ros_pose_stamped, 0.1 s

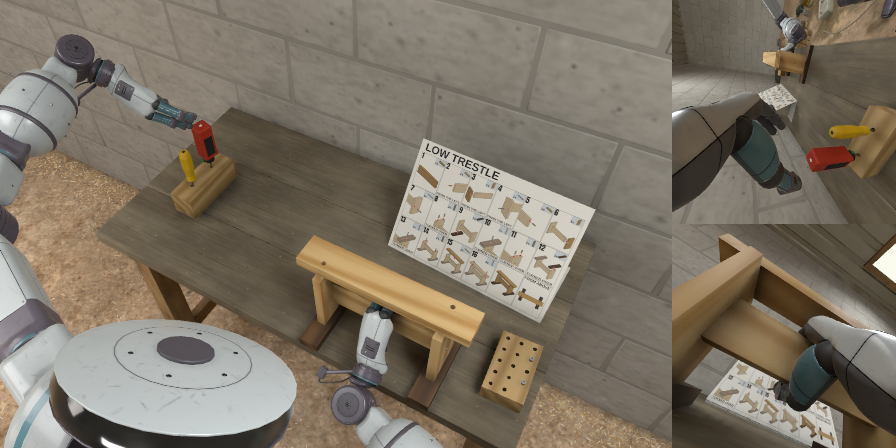R 660 1 100, 98 5 -19, 19 0 98, 22, tips 21 30 149, 30 79 150, 7 65 150. L 752 668 311, 68 -18 -71, 25 97 0, 90, tips 21 -3 153, 29 -113 155, 6 -113 155. Base. Camera 7 -301 1222, 53 36 -77, 52 -85 -4
right_pose: {position: {x: 0.6597, y: 0.0011, z: 0.1003}, orientation: {x: 0.534, y: 0.559, z: 0.463, w: 0.435}}
right_gripper: {position: 0.0220}
right_thumb: {thumb_x: 0.0212, thumb_y: 0.0297, thumb_z: 0.1495}
right_index: {index_x: 0.0296, index_y: 0.0795, index_z: 0.1505}
right_middle: {middle_x: 0.0070, middle_y: 0.0646, middle_z: 0.1503}
left_pose: {position: {x: 0.7517, y: 0.6680, z: 0.3109}, orientation: {x: 0.115, y: 0.917, z: -0.049, w: 0.379}}
left_gripper: {position: 0.0902}
left_thumb: {thumb_x: 0.0212, thumb_y: -0.0025, thumb_z: 0.1531}
left_index: {index_x: 0.0295, index_y: -0.1131, index_z: 0.1547}
left_middle: {middle_x: 0.0055, middle_y: -0.1133, middle_z: 0.1546}
base: {forward: 0.0000, left: 0.0000, turn_left: 0.000}

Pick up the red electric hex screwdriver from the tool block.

right_pose: {position: {x: 0.6594, y: 0.0011, z: 0.1001}, orientation: {x: 0.535, y: 0.562, z: 0.458, w: 0.433}}
right_gripper: {position: 0.0071}
right_thumb: {thumb_x: 0.0237, thumb_y: 0.0699, thumb_z: 0.1360}
right_index: {index_x: 0.0295, index_y: 0.0648, index_z: 0.1470}
right_middle: {middle_x: 0.0063, middle_y: 0.0551, middle_z: 0.1468}
left_pose: {position: {x: 0.7525, y: 0.6681, z: 0.3113}, orientation: {x: 0.116, y: 0.916, z: -0.048, w: 0.381}}
left_gripper: {position: 0.0898}
left_thumb: {thumb_x: 0.0219, thumb_y: -0.0022, thumb_z: 0.1534}
left_index: {index_x: 0.0295, index_y: -0.1129, index_z: 0.1547}
left_middle: {middle_x: 0.0063, middle_y: -0.1137, middle_z: 0.1547}
